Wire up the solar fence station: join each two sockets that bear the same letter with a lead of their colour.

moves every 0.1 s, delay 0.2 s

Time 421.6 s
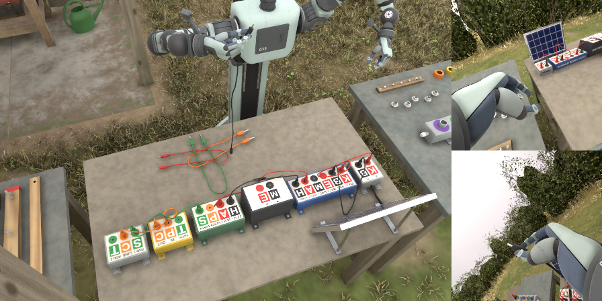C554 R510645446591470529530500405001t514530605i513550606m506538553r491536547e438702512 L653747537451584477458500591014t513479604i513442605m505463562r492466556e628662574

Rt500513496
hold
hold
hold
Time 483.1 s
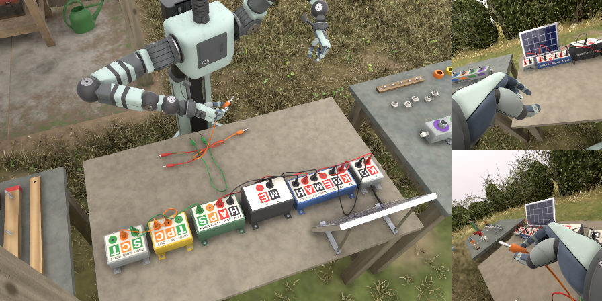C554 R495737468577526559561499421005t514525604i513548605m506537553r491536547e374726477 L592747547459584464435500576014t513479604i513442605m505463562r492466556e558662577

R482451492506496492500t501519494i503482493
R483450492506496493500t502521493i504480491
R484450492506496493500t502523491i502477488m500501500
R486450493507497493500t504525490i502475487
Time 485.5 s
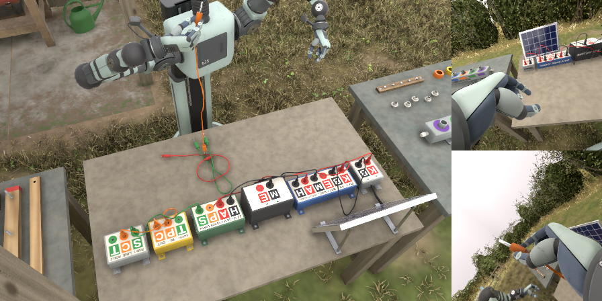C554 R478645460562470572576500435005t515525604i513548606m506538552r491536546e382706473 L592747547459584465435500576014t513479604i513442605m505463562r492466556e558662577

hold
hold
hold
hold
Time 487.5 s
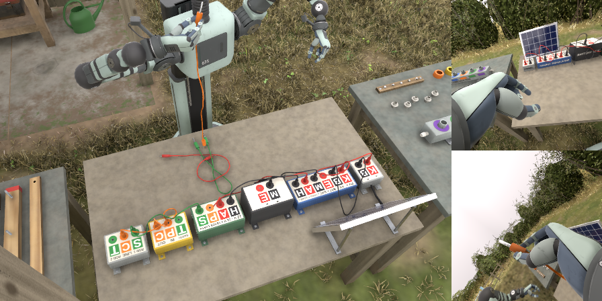C554 R478645460562470572576500435006t515525605i514548606m506538552r491536546e382706473 L592747547459584465435500576014t513479604i513442605m505463562r492466556e558662577

hold
hold
hold
hold
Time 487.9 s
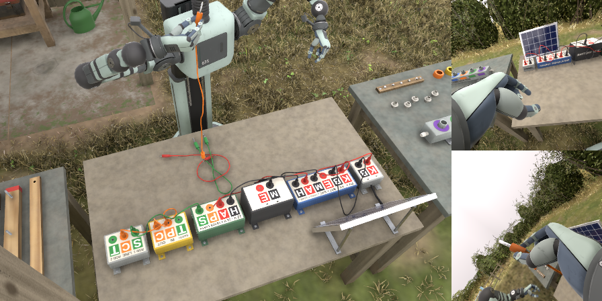C554 R478645460562470572576500435006t515525605i514548606m506538552r491536546e382706473 L592747547459584465435500576014t513479604i513442605m505463562r492466556e558662577

hold
hold
hold
hold
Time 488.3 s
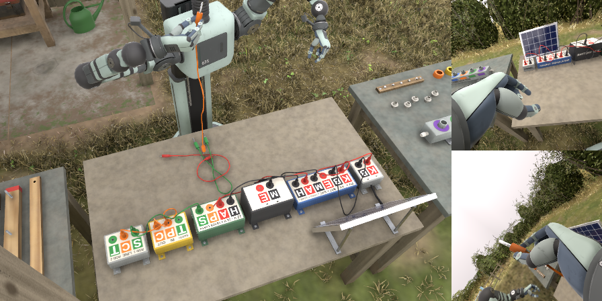C554 R478645460562470572576500435006t515525605i514548606m506538552r491536546e382706473 L592747547459584465435500576014t513479604i513442605m505463562r492466556e558662577

hold
hold
hold
hold
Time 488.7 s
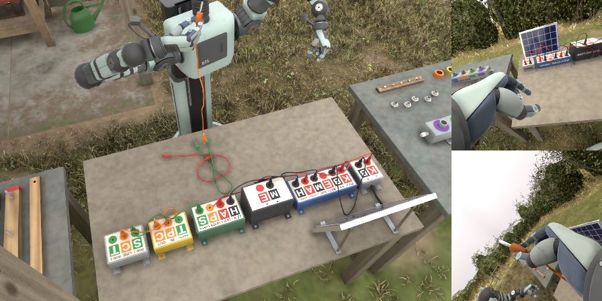C554 R478645460562470572576500435006t515525605i514548606m506538552r491536546e382706473 L592747547459584465435500576014t513479604i513442605m505463562r492466556e558662577

hold
hold
Rt499512496i502487495
hold
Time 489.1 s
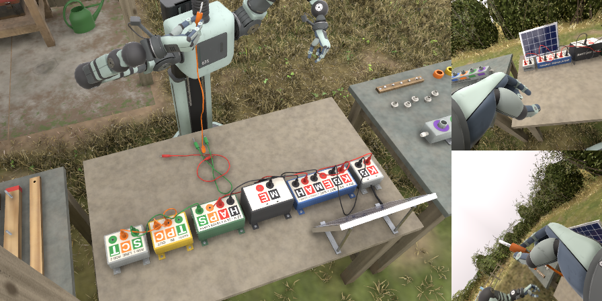C554 R478645460562470572576500435006t515525605i514548606m506538552r491536546e382706473 L592747547459584465435500576014t513479604i513442605m505463562r492466556e558662577

hold
hold
hold
hold
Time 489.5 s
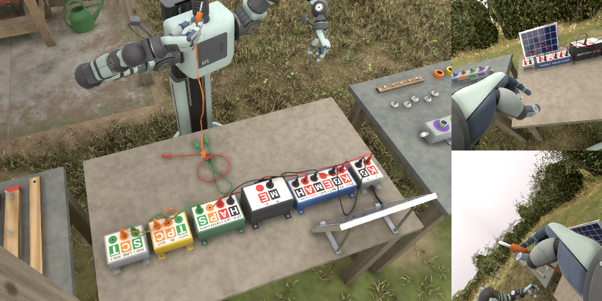C554 R478645460562470572576500435006t514525604i513548606m506538552r491536546e382706473 L592747547459584465435500576014t513479604i513442605m505463562r492466556e558662577

hold
hold
hold
hold
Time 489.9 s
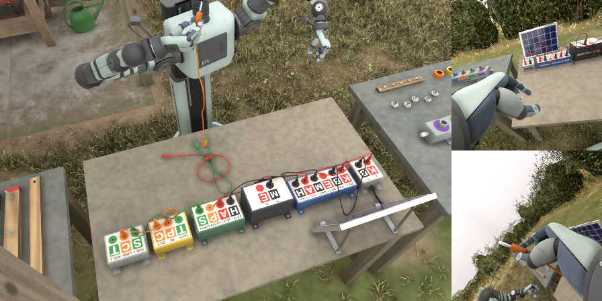C554 R478645460562470572576500435006t513525604i513548606m506538552r491536546e382706473 L592747547459584465435500576014t513479604i513442605m505463562r492466556e558662577

hold
hold
hold
hold
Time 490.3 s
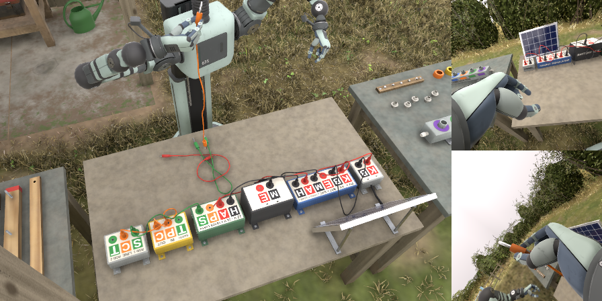C554 R478645460562470572576500435006t513525604i513548606m506538552r491536546e382706473 L592747547459584465435500576014t513479604i513442605m505463562r492466556e558662577

hold
hold
hold
Rt502512497
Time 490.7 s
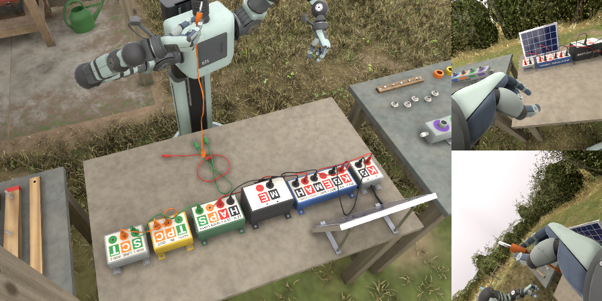C554 R478645460562470572576500435006t513525604i513548606m506538552r491536546e382706473 L592747547459584465435500576014t513479604i513442605m505463562r492466556e558662577

hold
hold
hold
hold
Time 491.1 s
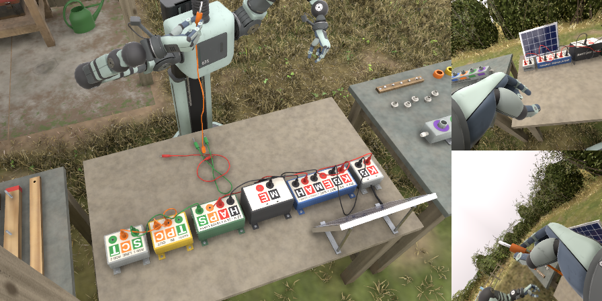C554 R478645460562470572576500435006t514525605i513548606m506538552r491536546e382706473 L592747547459584465435500576014t513479604i513442605m505463562r492466556e558662577

hold
hold
hold
hold
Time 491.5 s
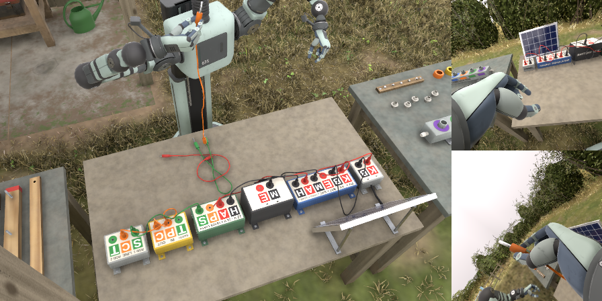C554 R478645460562470572576500435006t514525605i513548606m506538552r491536546e382706473 L592747547459584465435500576014t513479604i513442605m505463562r492466556e558662577

hold
R511500504500498500500
R524501507500496500500e515491490
R538502511500494500500
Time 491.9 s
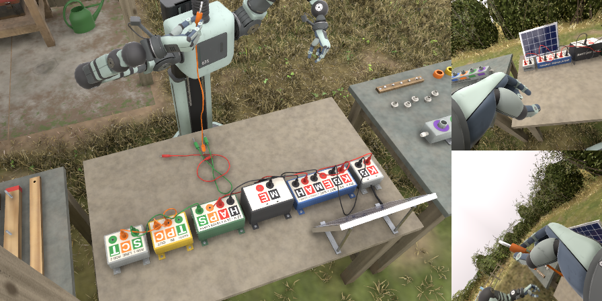C554 R478645460562470572576500435006t514525605i513548606m506538552r491536546e382705472 L592747547459584465435500576014t513479604i513442605m505463562r492466556e558662577

R548502513500492500500
R552502514500492500500
R553503515500492500500
R552505515500491500500
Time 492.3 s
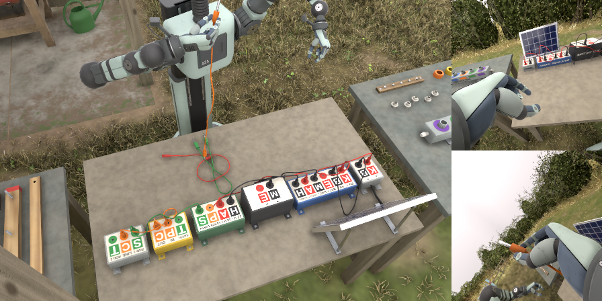C554 R496646464555471578582500442006t514525605i513548606m506538552r491536546e395697466 L592747547459584465435500576014t513479604i513442605m505463562r492466556e558662577

R550508514498490501500
R547516512495490503500
R543523512491490504500
R531530509488491504500
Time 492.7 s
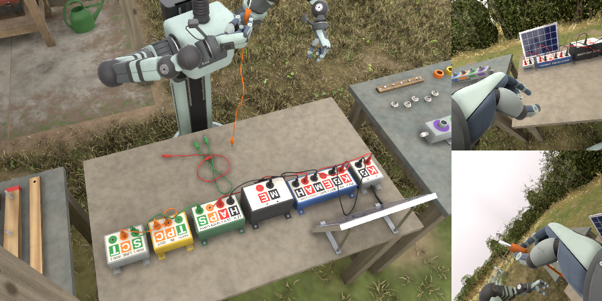C554 R518649470544474586589500454006t514525605i513548606m506538552r491536546e415691460 L593747547459584464435500576014t513479604i513442605m505463562r492466556e558662577

R519535506485493505500
R507538501483494506500
R499537499483495505500t500514496i502487495
R496535497483495505500t500513497i502488496
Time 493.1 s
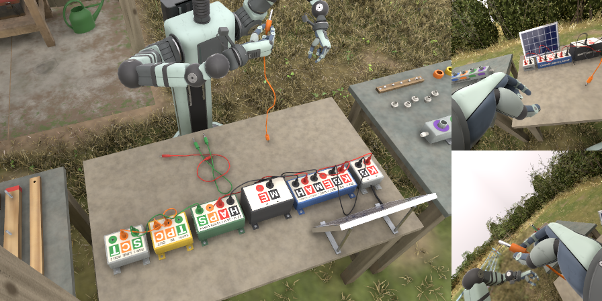C554 R531664473534494594594500466006t514525605i513548606m506538552r491536546e426690459 L593747547459584464435500576014t513479604i513442605m505463562r492466556e558662577

R495534495482495505500
R495533493482495505500t501512496
R495532493482495504500i502487495
R494531492482495504500
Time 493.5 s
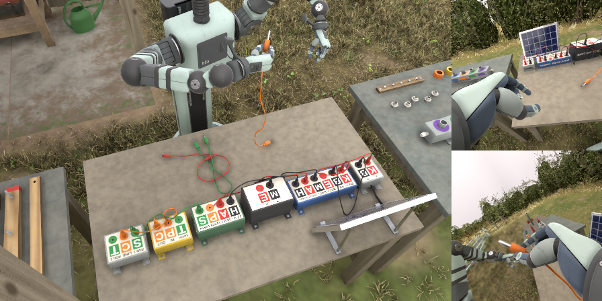C554 R530680471527521594596499473005t514525605i513548606m506538552r491536546e427688460 L593747547459584464435500576014t513479604i513442605m505463562r492466556e558662577

R493531491482495504500
R492530490482495503500
R492529489482495502500
R492529490482495502500
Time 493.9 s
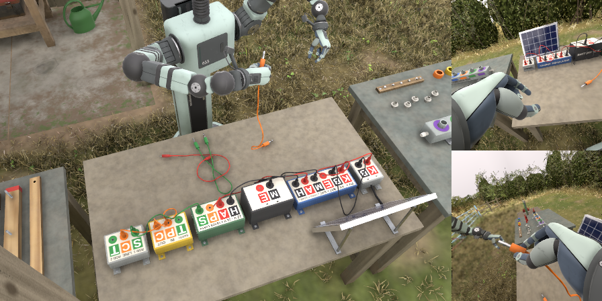C554 R527695467518547586598499480006t514525604i513548606m506538552r491536546e429684462 L593747547459584464435500576014t513479604i513442605m505463562r492466556e558662577

R492530489482495502500
R491529489482495502500
R491528488482496502500
R490528487482496501500
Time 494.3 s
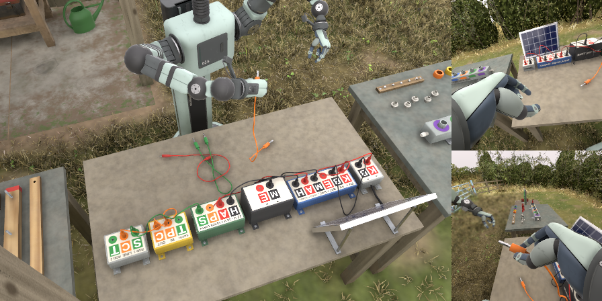C554 R524708461510569572599498488006t514525604i513548606m506538552r491536546e431679466 L593747547459584464435500576014t513479604i513442605m505463562r492466556e558662577

R489527487482495501500
R488526486481495501500
R487526485481495500500
R486525483482495499500
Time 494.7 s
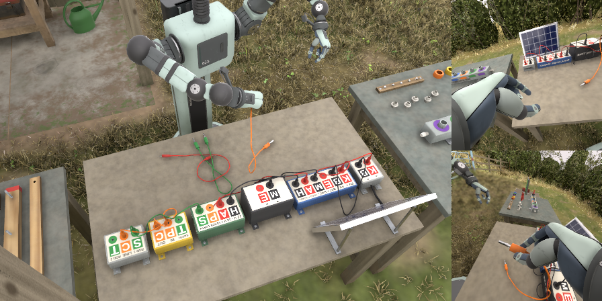C554 R520721455504586551600498496006t514525604i513548606m506538552r491536546e434673471 L593747547459584464435500576014t513479604i513442605m505463562r492466556e558662577

R485524482482496499500
R484523481482496499500
R483522481482496499500
R482521480482495499500e501495505
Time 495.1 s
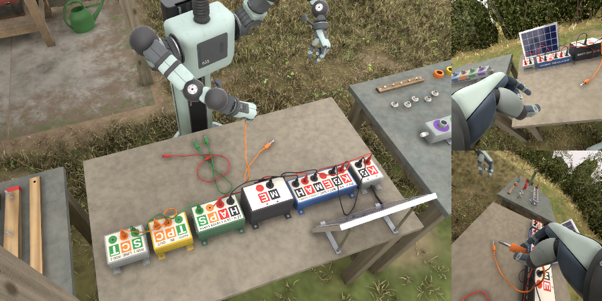C554 R514732446503596526600497503006t514525604i513548606m506538552r491536546e436669475 L593747547459584464435500576014t513479604i513442605m505463562r492466556e558662577

R481521478481495498500
R480520477481496497500
R479519476482496497500
R478518475482495497500
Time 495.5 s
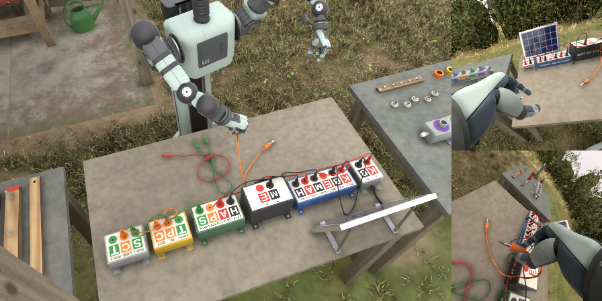C554 R507742436504600499599496511006t514525604i513548606m506538552r491536546e435667477 L593747547459584464435500576014t513479604i513442605m505463562r492466556e558662577

R477518474482495497500
R476518472482496497500
R476517471482496496500
R476517471482495495500
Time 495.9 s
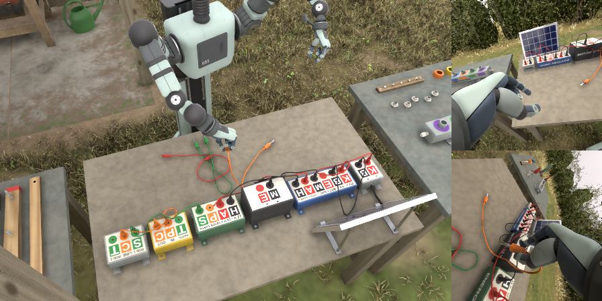C554 R498750424509596473598496518006t514525604i513548606m506538552r491536546e434668476 L593747547459584464435500576014t513479604i513442605m505463562r492466556e558662577

R476519471482495495500
R477521469482496495500
R478524467483496494500
R483528467485496495500
